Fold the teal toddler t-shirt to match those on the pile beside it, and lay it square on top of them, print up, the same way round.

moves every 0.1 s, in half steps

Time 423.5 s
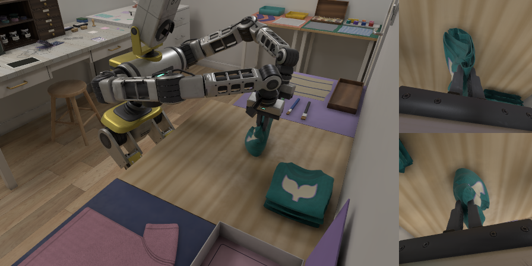C534 R558642464505597525411494544010e484597446 L569642487482597482586507450010e553582564

R485500476500506500500 L489500473500506500500 B500500519
R484500472500508500500 L488500471500506500500 B500500520
R482500471500508500500 L486500468500506500500 B500500521
R480500469500508500500e474490468 L487500466500508500500 B500500522
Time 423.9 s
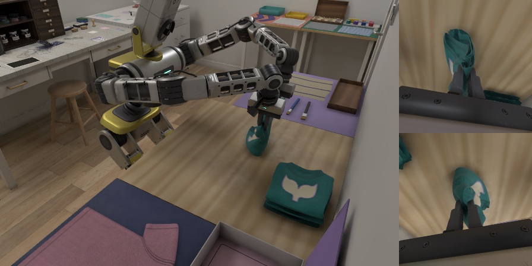C534 R559642465505597525410494544010e485596442 L570642489482597482587507451010e551583565

R478500467500508500500e474490468 L487500465500508500500 B500500522
R478498467500508500500e474494468 L487500465500508500500 B500500521
R480500469502508500500e476496470 L487500465500508500500 B500500520
R480500467502508500500 L487500465500508500500 B500500518
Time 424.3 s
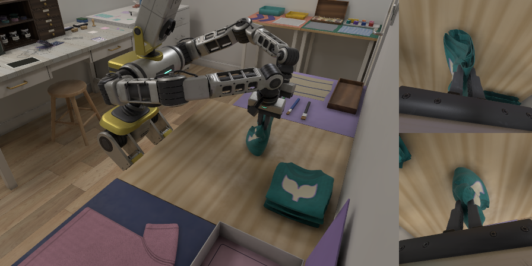C534 R559642465505597525410494543010e486594438 L570642489482597482587507451010e548584564

R480500469500508500500 L487500466500508500500 B500500516
R482500471500506500500 L488500469500506500500 B500500514
R485500474500506500500 L489500473498506500500 B500500511
R488500479500506500500 L491500476498506500500 B500500508
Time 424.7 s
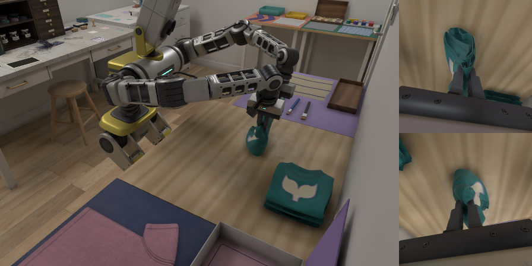C534 R558642464506597525410494544010e485594434 L569642488482597482586507450010e546586562

R489500483 L494500480500504500500
R491500486500502500500 L493500484 B500500501
R492500488500504500500 L496500489500502500500
R495500493 L497500493
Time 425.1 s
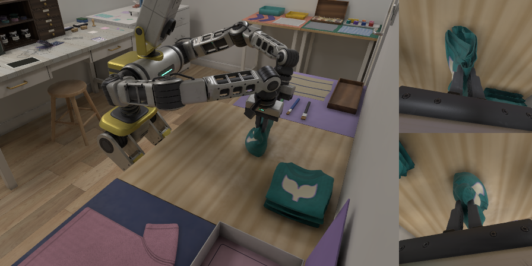C534 R557642462506597525411494545010e483594431 L568642485482597482586507449010e545586559

hold
R498500498 L498500498
hold
L500500500
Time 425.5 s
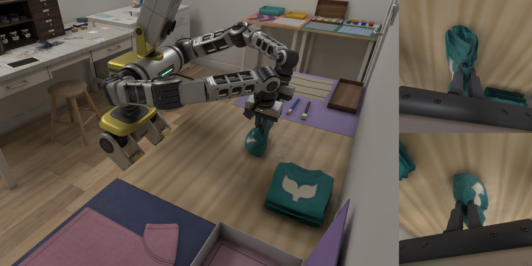C534 R556642461506597525412494546010e483594431 L568642484482597482585507448010e545587558

hold
hold
hold
L500500500
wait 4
R500496502 L502498502
R501494504
R503488507 L503496507
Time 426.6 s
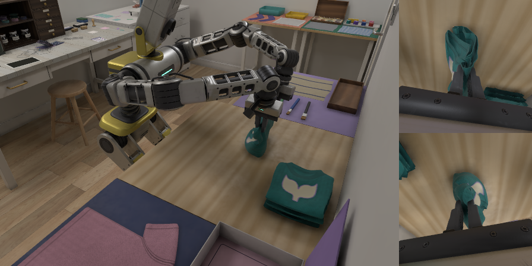C534 R557641461506597525412494546010e483593431 L568642485482597482585507448010e545587558

R504484509 L506494510
R506480511500500502500 L506494511
R506482511 L506494511
R507482514500498500500 L506496511502500500500
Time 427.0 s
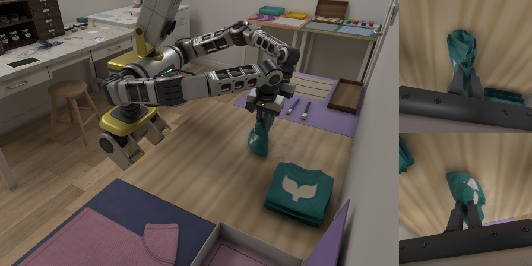C534 R558637464505597525412493546010e485592434 L569641487482597482585507448010e545586560

R507484514 L506496511
R505486513500500502500 L508496512
R505486513502500502500 L508496512
R506488511 L505498507
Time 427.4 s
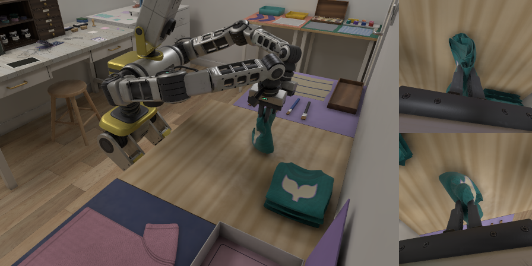C534 R559634467504597525411492545010e487591437 L571640489481597483585507448010e545586562

R503494507 L501500504
hold
R500498502
hold
hold
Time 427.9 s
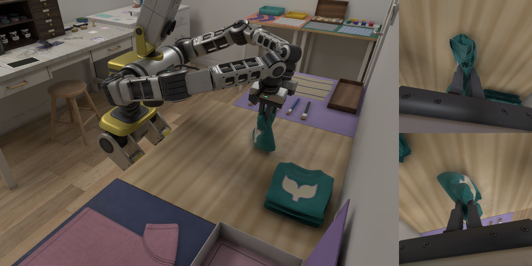C534 R559633468504597526411492545010e488590438 L571640490481597483585507448010e545586562

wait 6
R496498501 L497500503502500502500
R491498504 L492498507
R483494511502500502500 L486496509
R474492515501498504500 L481494514500502502500
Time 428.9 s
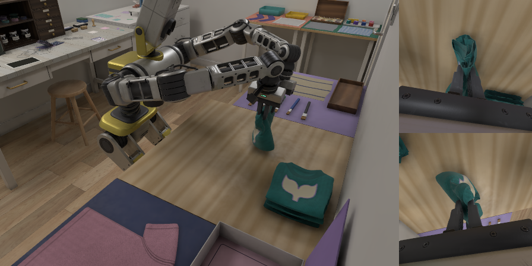C534 R557633469503597526411491545010e486590437 L569639491480597483585509448010e545585564

R465492519501498504500 L473492519502502502500
R460492522503500505500 L467492522502502502500
R458490524505498505500 L464494525502502502500
R458492526503498507500 L464494525501502504500
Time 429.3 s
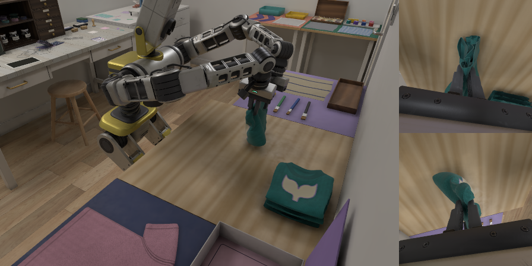C534 R549631474500596528411487544010e483588433 L562638496479596484584510447010e545582570

R458494524503498507500 L464496523503502505500
R458494524503498505500 L464496523
R458496524503498505500e482490488 L464498523503502503500
R458498526503498507500e484490490 L462500523503502505500
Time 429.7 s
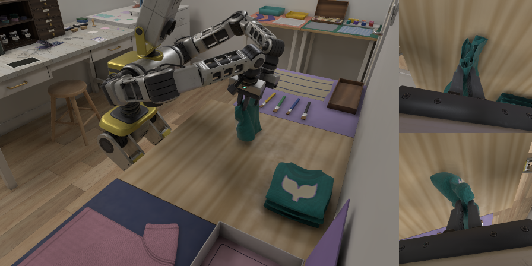C534 R540630479496596529411483542010e479587430 L554637501476596486583513446010e545579577

R458500524503498507500 L464500523
R460500524503498505500 L464502523502502502500
R465500521503498505500 L469502520502502502500
R470500518503500505500 L476502515
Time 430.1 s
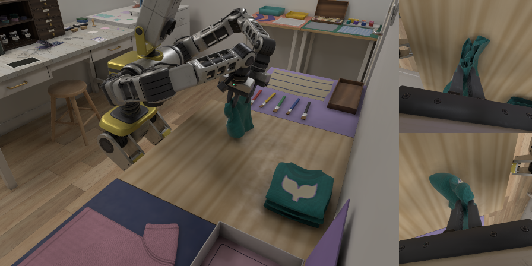C534 R531630485492595531411479541010e476586428 L547637506474596487582515445010e544578582

R479500512 L483502511502500502500
R489500506502498502500 L490500506
R495500503 L495500503
hold
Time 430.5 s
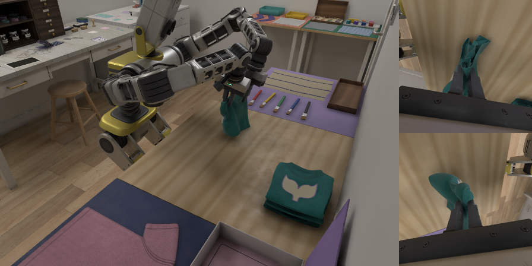C534 R528630487490594532411477540010e475586427 L544637507473595488582517445010e544578584

hold
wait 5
R503500497 L502496498
R507500495 L504492499
R512500492 L507488495502502502500
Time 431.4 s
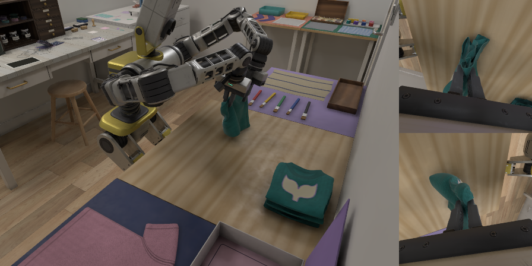C534 R529630486490594532412477540010e476586427 L544637507473595488582517445010e544577584

R517500489500502500500 L510484494
R519500486 L514484493
R519502488 L514486491
R519502488 L517490489502500502500
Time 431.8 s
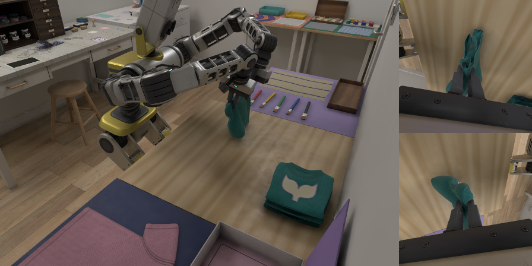C534 R533631484490594532412477541010e477587428 L547633505472595489581518445010e544577581

R519504488 L519492490
R514504491 L514494493
R507502495 L509498496
R502500498
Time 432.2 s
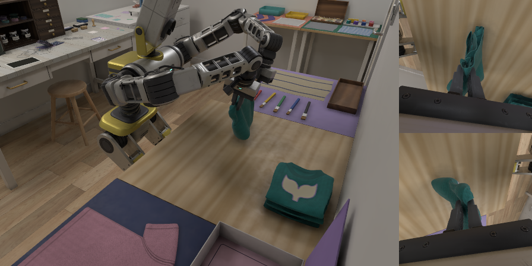C534 R536631482490594532412477541010e479588429 L550632504471595489581519445010e544578578

L502500498
hold
hold
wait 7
R505498497500500498500 L502496498
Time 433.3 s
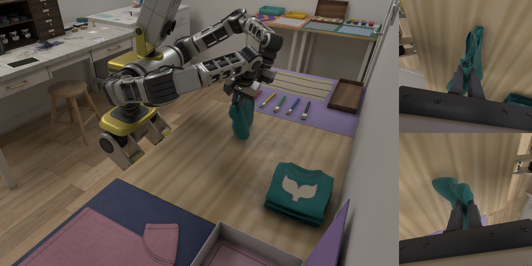C534 R536631482490594532412477541010e479588429 L551632503471595489581519445010e544578578

R510496494498500498500 L507490497498500498500
R514492491497502495500 L512482492497498495500
R521488488496502491500 L517476489497498493500
R529486482494502489500 L519474486496498491500
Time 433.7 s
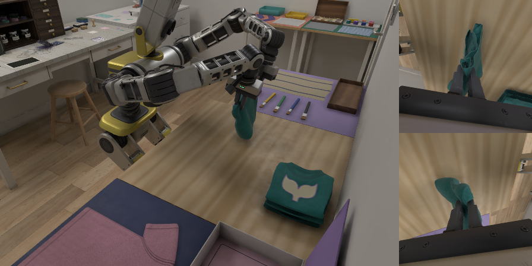C534 R539630480495595530411481542010e479587430 L553628502474596488582515445010e543577577

R531486478494504489500e500486508 L524474483494496490500
R531488478494504489500 L527478481494496490500
R533490478492502488500 L529482480494496490500
R534494477492502488500 L531488478494496490500
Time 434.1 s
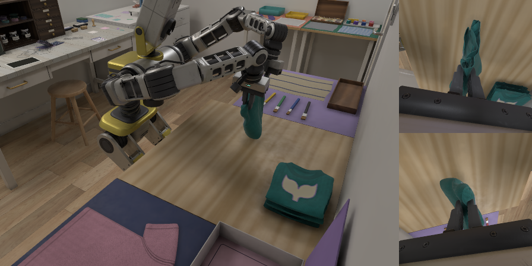C534 R546627475503597526411491545010e479585431 L559623498481597483585507447010e542575574

R534496477492504488500 L533494478494496489500
R534498477494504489500 L536498477496496489500
R534500477494504489500 L536502477496496491500
R531504478494502489500 L533506478494496490500
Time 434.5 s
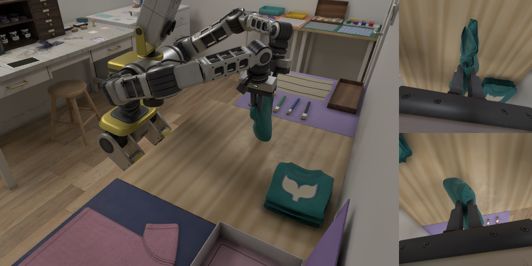C534 R554626469513597521412501548010e480585433 L566623493489597479586499450010e542576570

R526502483494502490500 L529506482496498491500
R519502488 L519504486497498493500
R512502492499502496500 L512502490
L505504497
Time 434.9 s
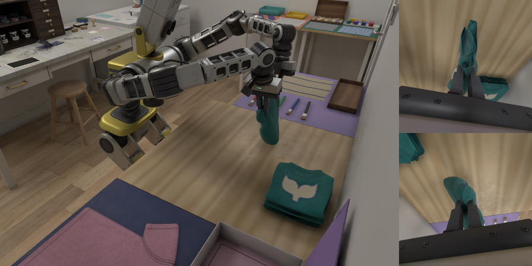C534 R558627467518597518413507549010e481586433 L571624489494597476587493451010e542577567

R498504500 L498506500498500500500
R493508503498500500500 L496510501
R491514504 L495514503498500498500e498494510
R489516506498500498500 L493520505
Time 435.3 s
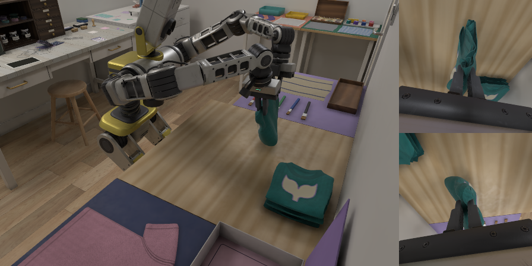C534 R557629467518597517413508549010e480586432 L570626490495597475587492451010e542577568

R484520509 L490524506
R479520512499502496500 L486528507498500498500
R475522513 L481530510497500497500
R468518516498500498500e477494483 L475528513497500497500
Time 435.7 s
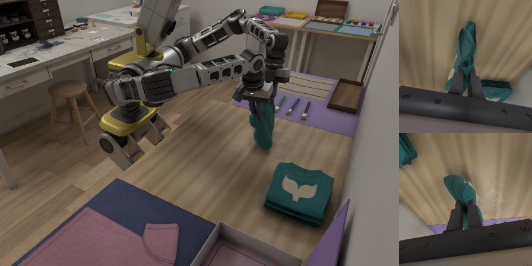C534 R554633469521596516414510549010e477587428 L568631491496597474587491451010e543577573

R463514519498500498500e477490485 L470526516498502498500
R461512520497502495500 L466522517499502496500
R463512521 L463518519497500497500
R462512523498500498500 L463516521497500497500
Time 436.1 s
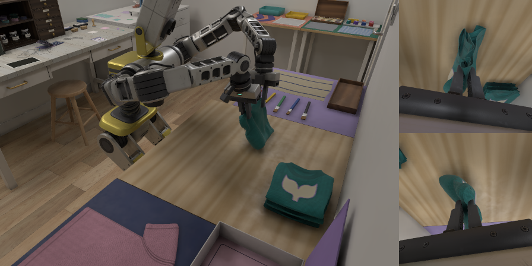C534 R545636474524596514414514550010e472585425 L560637495499596472586487451010e542575580

R463516521499500496500 L463518521498500498500
R463518519499502496500 L463518521498500498500
R466522517498502498500 L463520519498500498500
R468524518 L465522519498500498500
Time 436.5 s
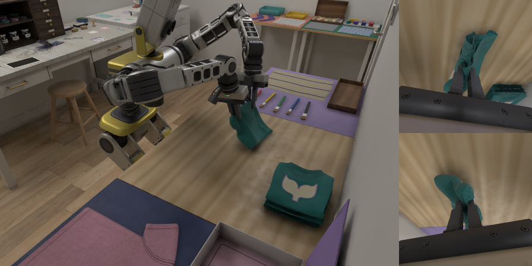C534 R537641478527596513415517550010e468584423 L552641500501596470586484451010e541574586

R468526516 L468524518
R470528516 L470526516
R470532516e496498499 L470528516
R472532515 L470530516
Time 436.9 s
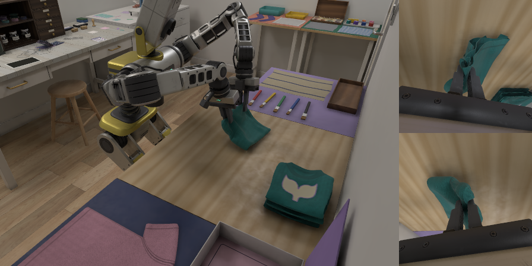C534 R531646481527596513415517550010e467585422 L546647503501595470586484451010e540573588

R474532515 L472532516
R475534513 L474534515
R477534513 L475534513
R481534510 L477534513
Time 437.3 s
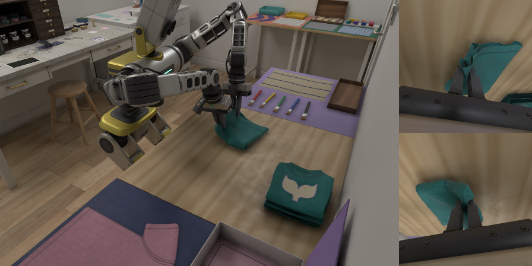C534 R524654485526596513415517550010e467586421 L539655507501595470586484451010e540573589

R484534509 L481534510
R486532507 L486530507
R490526506 L489526506
R493520505 L490522506
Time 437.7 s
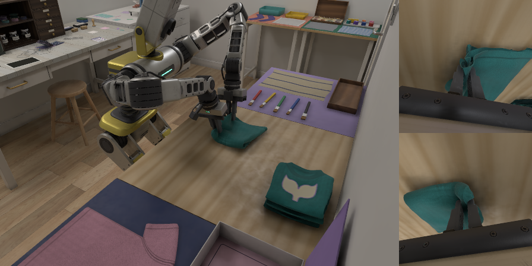C534 R521661487526596513415517550010e469589421 L535661508501595470586484451010e541574588

R493516503 L493516505
R495512503 L497510503
R498508502498500498500 L498506502
hold
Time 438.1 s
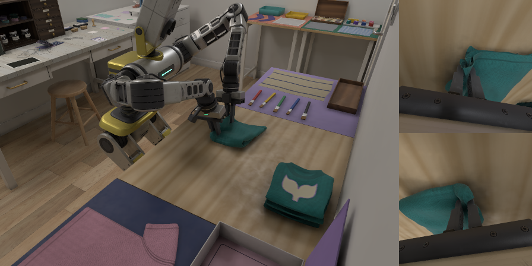C534 R520664487527595513415517550010e470590421 L534664509501595470586484451010e541574587

R500500500500500500500 L500502500
hold
hold
hold
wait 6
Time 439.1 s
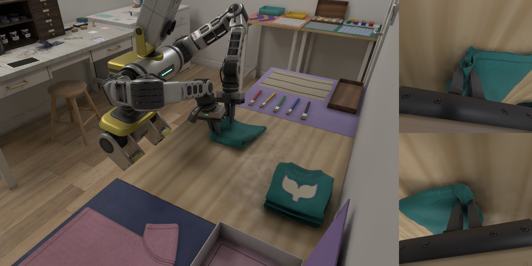C534 R520664487527595513415517550010e470590421 L534664509501595470586484451010e541574587

R500506500500500500540 L500504500500500500540
R500510500500500500540 L500510500500500500540
R500510500500500500540 L500510500500500500540
R498508502500500500540 L498506502
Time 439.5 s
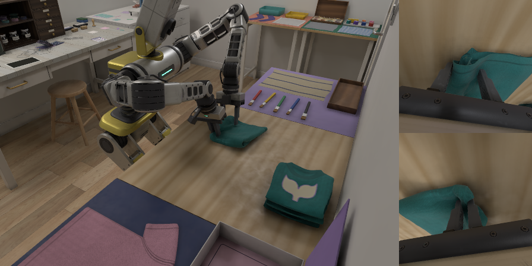C534 R520665487527595513415517550010e470590421 L534666509501595470586484451050e542575586

R495504503500500500540 L495502503
R495502503500500500537 L495500503e495492497
R493500503 L493498503
R491498504 L491498504
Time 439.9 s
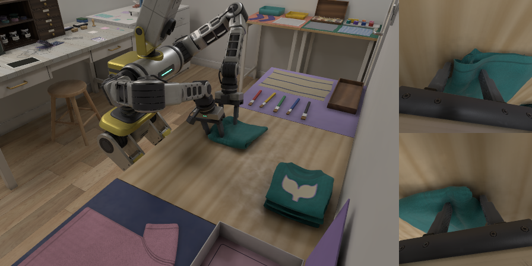C534 R519666488527595513415517550055e471590421 L533666510501595470586484451055e541573586

R495496503 L495498505
L498496502
R500494500 L500492500
R498492498e495488503 L500488502
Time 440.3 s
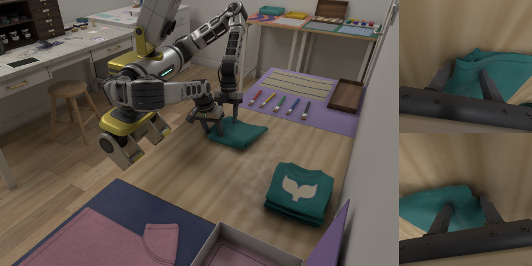C534 R518665488527595513415517550055e470590421 L532664510501595470586484451055e540573587

R498488498e494488501 L500484502
R498486498 L498482502500502500500
R498484498498494502500 L500478502502508498500
R498482498498486502500 L501474504503514497500
